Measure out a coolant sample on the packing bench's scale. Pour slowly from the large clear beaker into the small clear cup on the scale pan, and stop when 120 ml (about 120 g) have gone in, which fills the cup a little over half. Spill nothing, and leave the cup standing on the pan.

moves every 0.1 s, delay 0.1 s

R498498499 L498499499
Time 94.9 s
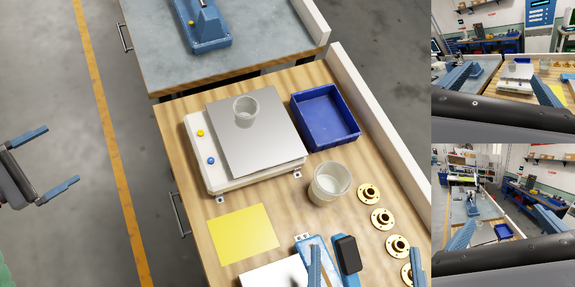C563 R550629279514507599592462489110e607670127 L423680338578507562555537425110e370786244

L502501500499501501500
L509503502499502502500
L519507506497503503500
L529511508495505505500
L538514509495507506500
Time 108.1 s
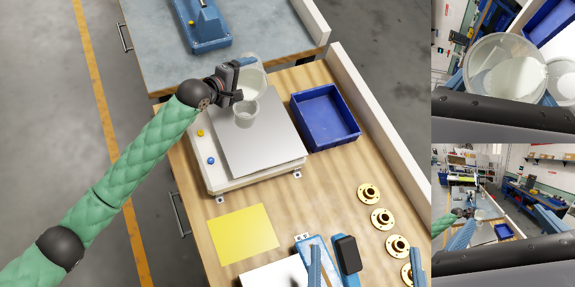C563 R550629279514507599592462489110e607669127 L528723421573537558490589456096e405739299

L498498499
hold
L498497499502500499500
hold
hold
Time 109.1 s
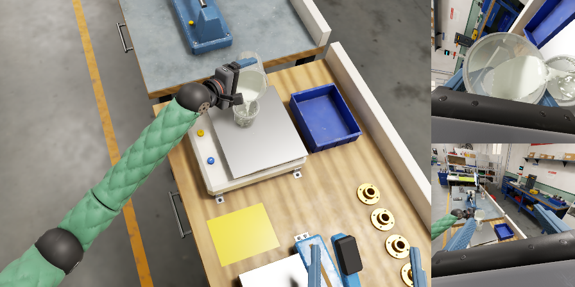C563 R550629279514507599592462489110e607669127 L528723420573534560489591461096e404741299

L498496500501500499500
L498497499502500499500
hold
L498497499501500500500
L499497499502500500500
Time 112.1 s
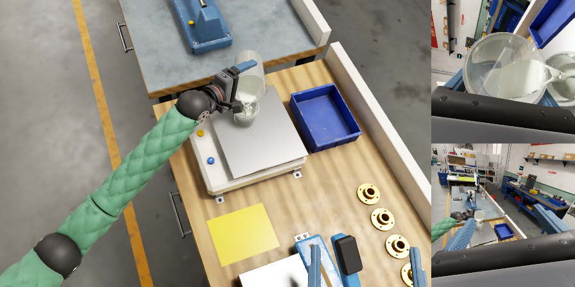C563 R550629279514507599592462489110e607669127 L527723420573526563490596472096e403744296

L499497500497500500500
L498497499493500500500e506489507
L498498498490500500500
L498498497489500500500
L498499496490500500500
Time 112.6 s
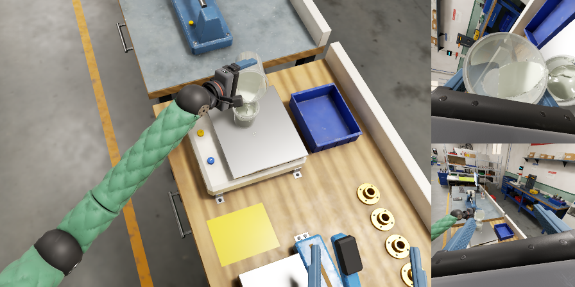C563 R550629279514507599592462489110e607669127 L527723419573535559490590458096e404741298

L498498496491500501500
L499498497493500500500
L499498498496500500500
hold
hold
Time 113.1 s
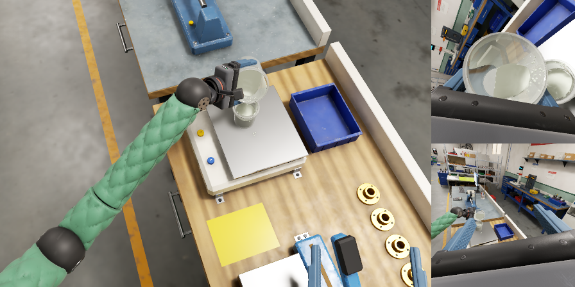C563 R550629279514507599592462489110e607669127 L527723419572542555489585449096e406739299

hold
hold
hold
hold
hold
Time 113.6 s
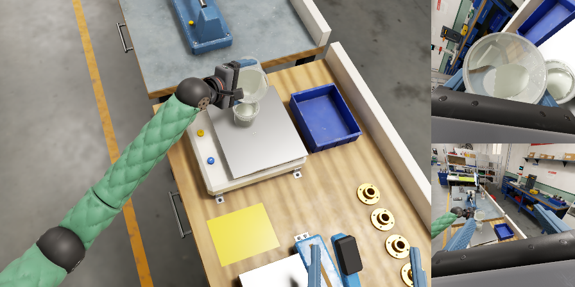C563 R550629279514507599592462489110e607669127 L527723419572542555489585449096e406739299

hold
hold
hold
hold
hold
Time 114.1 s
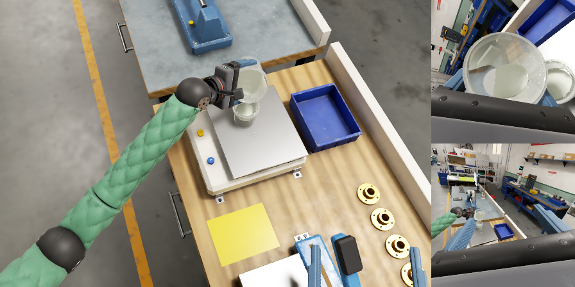C563 R550629279514507599592462489110e607669127 L527723419572542555489585449096e406739299

hold
L499496501498500500500
L501494503495500500500
L505487502491500500500
L510483499487500500500
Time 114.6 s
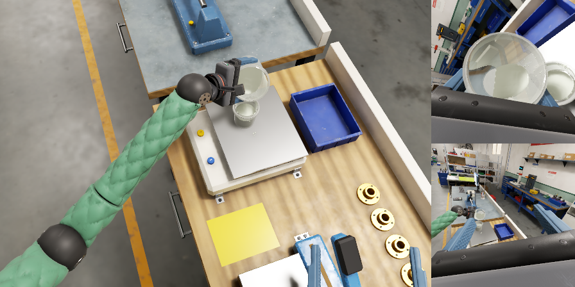C563 R550629279514507599592462489110e607669127 L529721420572547551489581442096e409735301

L512482494485500501500
L512485490484500501500
L511487487484500500500e521472509
L509489488484500500500
L509490488484500501500
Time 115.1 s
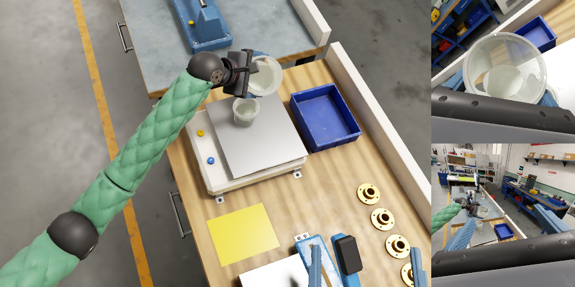C563 R550629279514507599592462489110e607669127 L535715415572559536488562422096e417725304

L511491487484500501500
L511492486484500500500
L511492486484501500500
L511494485484501501500
L511494484484500501500
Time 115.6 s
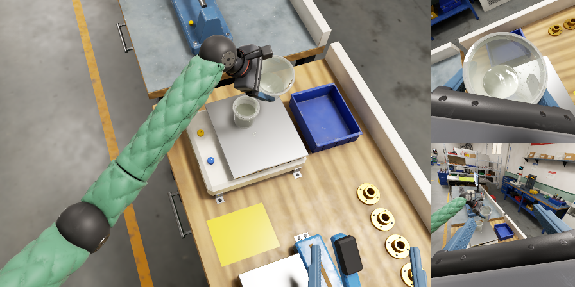C563 R550629279514507599592462489110e607669127 L543712408571570513487530406096e428712306

L513496482484500501500
L516497479484500501500
L520499473486500500500
L525503466489500500500
L528508462494501500500
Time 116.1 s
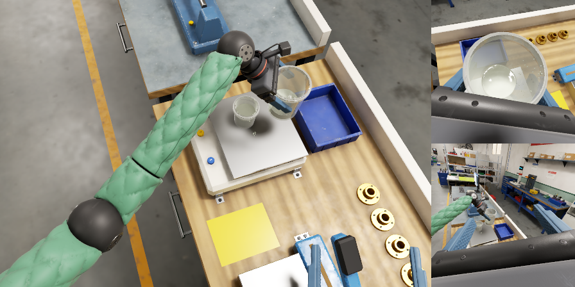C563 R550630279514507599592462489110e607669127 L554713395570571493487503401096e437705303

L529512459
L528516460499501500500
L527518462e517504486
L526522464500501499500
L524527466
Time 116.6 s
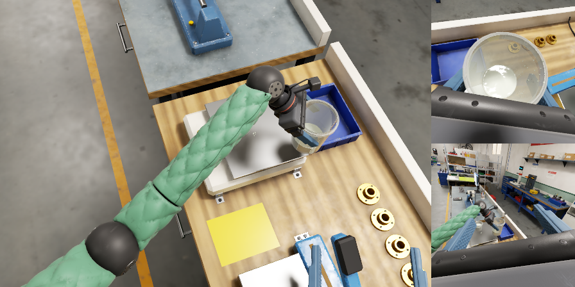C563 R550629279514507599592462489110e607669128 L571724374569571490485501401096e444715292

L523530468500501500500
L522533470
L520536472
L517539475e509500491
L512537482e504496499
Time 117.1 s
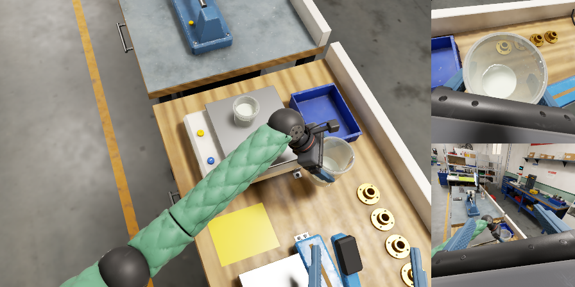C563 R550629279514507599592462489110e607669128 L584744358569571490484501401096e449723283

L507536487e506494500
L503530493
L501522495
L500516496
L498513497
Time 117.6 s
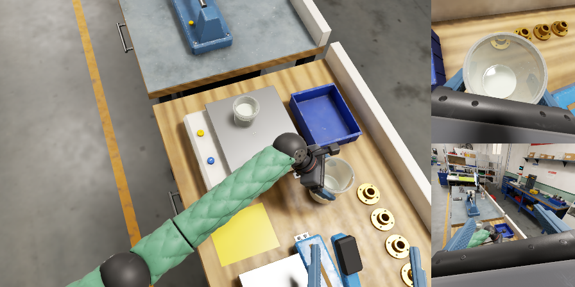C563 R550629279514507599592462489110e607670128 L587760354569571490484501401096e449726280

L498508499
L498504500
hold
L497498499
hold
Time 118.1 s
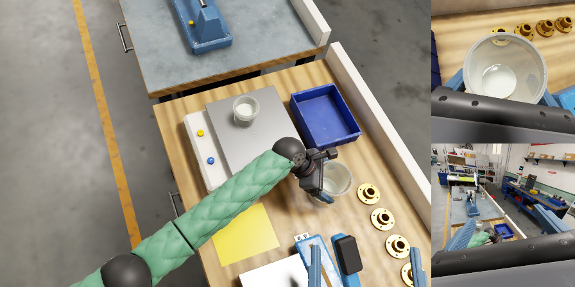C563 R550629279514507599592462489110e607670128 L587763354569571489484501401096e449726280

L498498499500501500500
hold
hold
L497498499500500500514
hold
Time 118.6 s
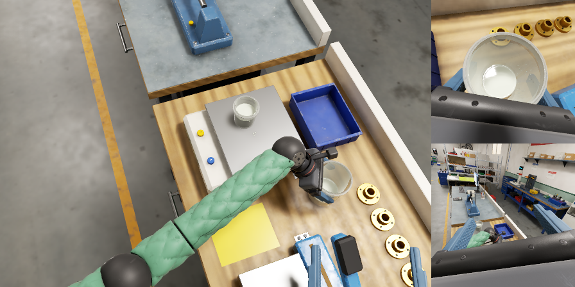C563 R550629279514507599592462489110e607670128 L587763354569571489483500401096e449725280

hold
L498498499
L498497499
L495494499
L490489500
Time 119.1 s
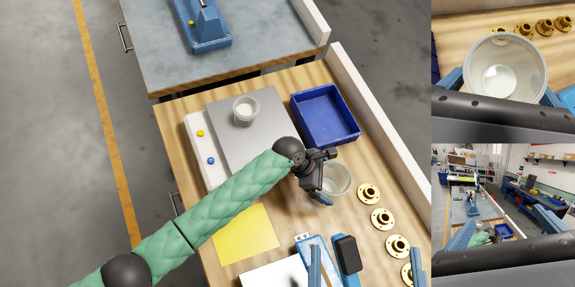C563 R550629279514507599592462489110e607670128 L587763354569571489483500401110e449725280

L485481501
L480471502
L476462504
L475456504
L478452503e493493512
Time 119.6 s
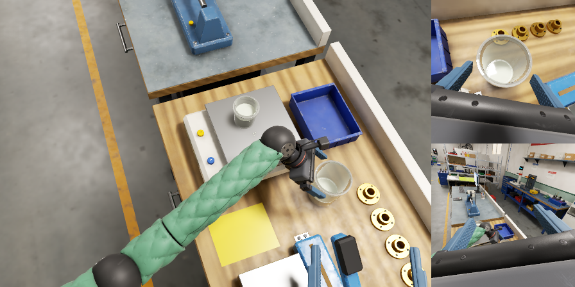C563 R550629279514507599592462490110e607670128 L576747356569571489484501401110e442732282

L481451502500500500500e495489513
L485455501
L489464501
L492474501
L495483500
